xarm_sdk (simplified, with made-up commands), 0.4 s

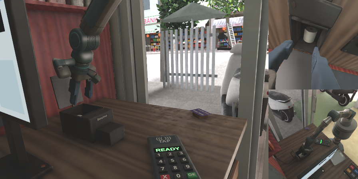R 824 137 895, 43 7 -90, -19 98 -1, 60. Camera 124 445 1098, 73 -65 -24, -68 -73 -7
arm.set_servo_cartesian([824.1, 137.0, 894.9, -179.4, 25.9, -168.7])
arm.set_gripper_position(567)

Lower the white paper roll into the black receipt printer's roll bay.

arm.set_servo_cartesian([783.5, 129.6, 939.6, -179.3, 25.8, -168.7])
arm.set_gripper_position(850)
